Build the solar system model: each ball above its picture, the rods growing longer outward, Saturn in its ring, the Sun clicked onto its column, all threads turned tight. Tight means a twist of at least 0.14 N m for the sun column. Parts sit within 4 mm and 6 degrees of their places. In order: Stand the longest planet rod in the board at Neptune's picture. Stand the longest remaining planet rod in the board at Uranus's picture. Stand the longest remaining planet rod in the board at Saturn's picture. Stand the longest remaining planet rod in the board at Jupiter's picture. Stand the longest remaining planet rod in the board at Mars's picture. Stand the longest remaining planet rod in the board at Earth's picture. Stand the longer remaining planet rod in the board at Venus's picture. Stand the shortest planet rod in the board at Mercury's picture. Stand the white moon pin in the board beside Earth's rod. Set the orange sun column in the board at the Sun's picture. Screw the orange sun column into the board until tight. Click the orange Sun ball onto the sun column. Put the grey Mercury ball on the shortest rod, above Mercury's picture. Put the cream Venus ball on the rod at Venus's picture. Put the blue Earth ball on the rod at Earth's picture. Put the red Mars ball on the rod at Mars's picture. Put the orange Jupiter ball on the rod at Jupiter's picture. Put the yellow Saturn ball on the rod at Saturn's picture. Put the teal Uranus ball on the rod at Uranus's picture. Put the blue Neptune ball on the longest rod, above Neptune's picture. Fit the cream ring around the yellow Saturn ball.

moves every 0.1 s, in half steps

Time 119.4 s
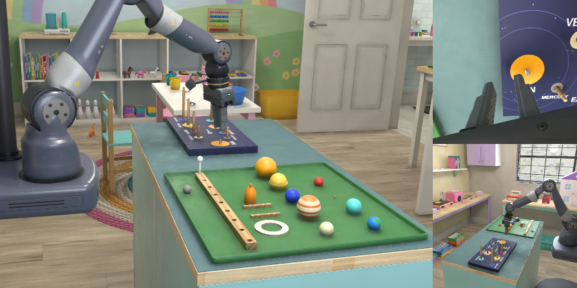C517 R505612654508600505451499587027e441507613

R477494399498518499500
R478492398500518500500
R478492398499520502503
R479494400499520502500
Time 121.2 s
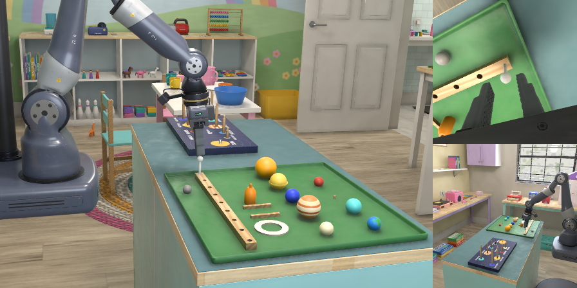C517 R492613597509600501487500599033e426495589

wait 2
R500500500
hold
R500502500
R497512501
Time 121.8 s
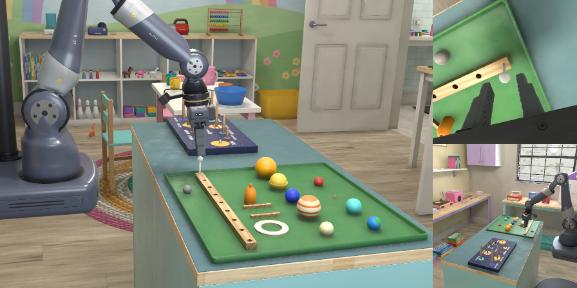C517 R492613598509600501487500599033e427496589

R497524501
R497526501
R500524500
R500516500
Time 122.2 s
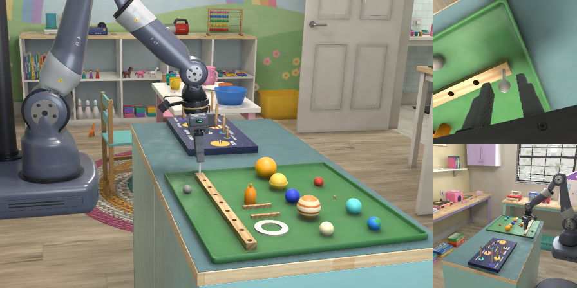C517 R492618598509600501487500599033e431497589

R498510499
R498504499
hold
hold
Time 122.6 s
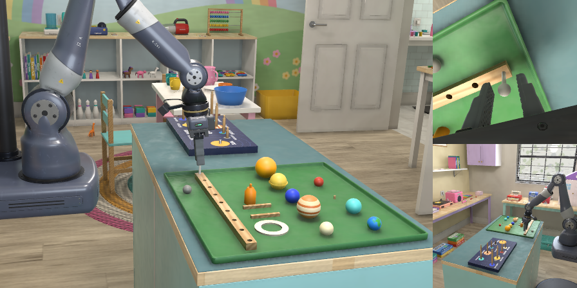C517 R492620598509600501487500599033e432497590

R500498500500500500468
hold
hold
hold
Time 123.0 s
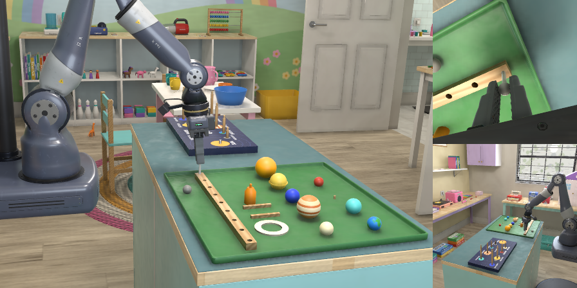C517 R492620598509600501487500599015e432497590

hold
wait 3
R499490497
R499478497
R498466499
